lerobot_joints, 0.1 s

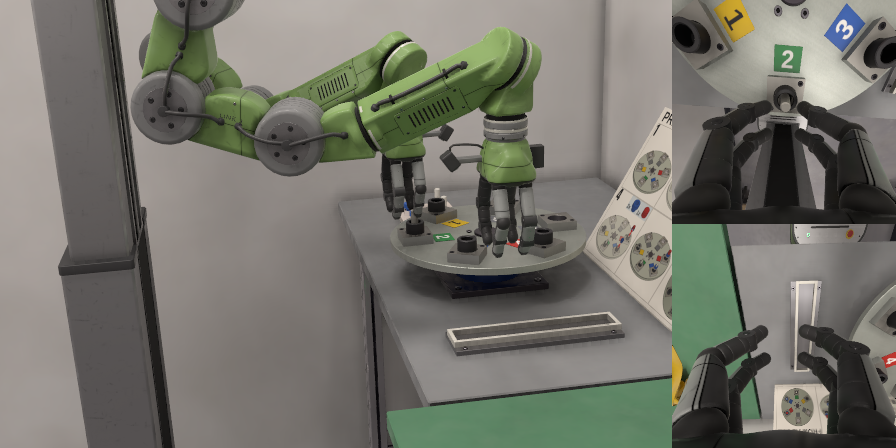R joints 12 -19 79 54 117 151 14, 474 -284 182, 0 0 -100, -1 100 0, 34, tips 19 -25 146, 18 25 146, -18 24 147, -18 -25 147. L joints -29 -27 66 77 113 155 -124, 385 28 146, 0 0 -100, 6 -100 0, 27, tips 18 22 147, 18 -22 147, -18 -21 147, -18 21 147. Torso joints 821. Base. Camera 111 -1532 645, 9 94 -31, 99 -12 -6
{"right_j1.pos": 12.3, "right_j2.pos": -19.0, "right_j3.pos": 78.7, "right_j4.pos": 54.1, "right_j5.pos": 117.3, "right_j6.pos": 151.1, "right_j7.pos": 14.5, "right_grip.pos": 27, "right_thumb_x.pos": 18.6, "right_thumb_y.pos": -24.9, "right_thumb_z.pos": 146.5, "right_index_x.pos": 18.4, "right_index_y.pos": 24.7, "right_index_z.pos": 146.4, "right_middle_x.pos": -18.4, "right_middle_y.pos": 24.4, "right_middle_z.pos": 146.6, "right_ring_x.pos": -18.4, "right_ring_y.pos": -24.6, "right_ring_z.pos": 146.9, "left_j1.pos": -29.1, "left_j2.pos": -27.1, "left_j3.pos": 65.7, "left_j4.pos": 77.2, "left_j5.pos": 113.4, "left_j6.pos": 155.5, "left_j7.pos": -124.1, "left_grip.pos": 22, "left_thumb_x.pos": 18.4, "left_thumb_y.pos": 21.7, "left_thumb_z.pos": 147.0, "left_index_x.pos": 18.4, "left_index_y.pos": -21.6, "left_index_z.pos": 147.2, "left_middle_x.pos": -18.4, "left_middle_y.pos": -21.1, "left_middle_z.pos": 146.7, "left_ring_x.pos": -18.4, "left_ring_y.pos": 21.1, "left_ring_z.pos": 146.7, "t1.pos": 820.9, "forward.pos": 0.0, "left.pos": 0.0, "turn_left.pos": 0.0}

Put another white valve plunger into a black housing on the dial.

{"right_j1.pos": 12.3, "right_j2.pos": -19.0, "right_j3.pos": 78.7, "right_j4.pos": 54.1, "right_j5.pos": 117.3, "right_j6.pos": 151.1, "right_j7.pos": 14.5, "right_grip.pos": 27, "right_thumb_x.pos": 18.6, "right_thumb_y.pos": -25.0, "right_thumb_z.pos": 146.4, "right_index_x.pos": 18.4, "right_index_y.pos": 25.6, "right_index_z.pos": 146.8, "right_middle_x.pos": -18.4, "right_middle_y.pos": 25.0, "right_middle_z.pos": 146.7, "right_ring_x.pos": -18.4, "right_ring_y.pos": -24.3, "right_ring_z.pos": 146.9, "left_j1.pos": -27.0, "left_j2.pos": -29.5, "left_j3.pos": 71.3, "left_j4.pos": 74.6, "left_j5.pos": 111.4, "left_j6.pos": 157.8, "left_j7.pos": -128.3, "left_grip.pos": 22, "left_thumb_x.pos": 18.4, "left_thumb_y.pos": 22.1, "left_thumb_z.pos": 146.9, "left_index_x.pos": 18.4, "left_index_y.pos": -21.8, "left_index_z.pos": 147.1, "left_middle_x.pos": -18.4, "left_middle_y.pos": -21.4, "left_middle_z.pos": 147.0, "left_ring_x.pos": -18.4, "left_ring_y.pos": 21.4, "left_ring_z.pos": 147.0, "t1.pos": 820.9, "forward.pos": 0.1, "left.pos": 0.1, "turn_left.pos": 0.0}
